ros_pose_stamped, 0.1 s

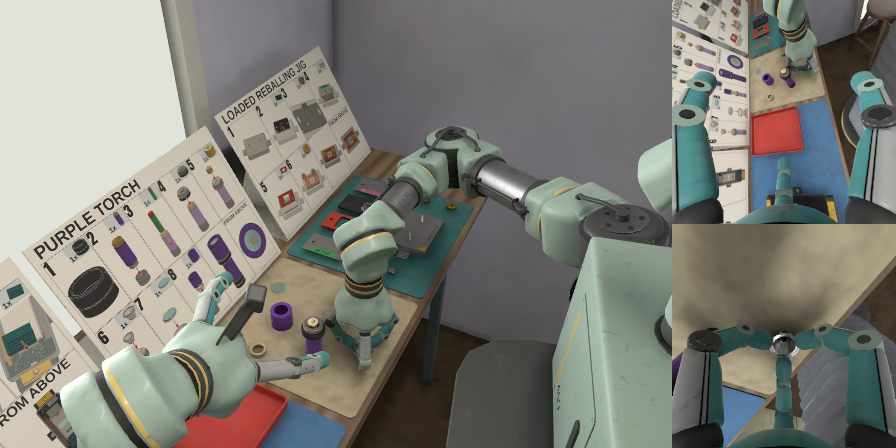R 376 -230 16, 0 0 -100, -98 22 0, 27, tips 0 -21 132, 18 11 133, -19 11 133. L 450 22 282, -3 -80 -60, -100 0 5, 142, tips 0 82 147, 71 -41 147, -71 -41 147. Camera 233 420 794, 22 -76 -61, -96 -27 -1
right_pose: {position: {x: 0.3765, y: -0.2297, z: 0.0155}, orientation: {x: 0.624, y: -0.782, z: 0.001, w: 0.000}}
right_gripper: {position: 0.0266}
right_thumb: {thumb_x: 0.0000, thumb_y: -0.0209, thumb_z: 0.1322}
right_index: {index_x: 0.0182, index_y: 0.0108, index_z: 0.1325}
right_middle: {middle_x: -0.0190, middle_y: 0.0107, middle_z: 0.1325}
left_pose: {position: {x: 0.4497, y: 0.0222, z: 0.2820}, orientation: {x: 0.641, y: -0.622, z: 0.303, w: 0.332}}
left_gripper: {position: 0.1421}
left_thumb: {thumb_x: 0.0000, thumb_y: 0.0820, thumb_z: 0.1466}
left_index: {index_x: 0.0711, index_y: -0.0410, index_z: 0.1465}
left_middle: {middle_x: -0.0711, middle_y: -0.0410, middle_z: 0.1465}

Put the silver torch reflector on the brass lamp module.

right_pose: {position: {x: 0.3767, y: -0.2295, z: 0.0161}, orientation: {x: 0.624, y: -0.781, z: 0.001, w: 0.001}}
right_gripper: {position: 0.0114}
right_thumb: {thumb_x: 0.0000, thumb_y: -0.0193, thumb_z: 0.1309}
right_index: {index_x: 0.0157, index_y: 0.0091, index_z: 0.1301}
right_middle: {middle_x: -0.0165, middle_y: 0.0090, middle_z: 0.1300}
left_pose: {position: {x: 0.4501, y: 0.0218, z: 0.2819}, orientation: {x: 0.641, y: -0.622, z: 0.302, w: 0.332}}
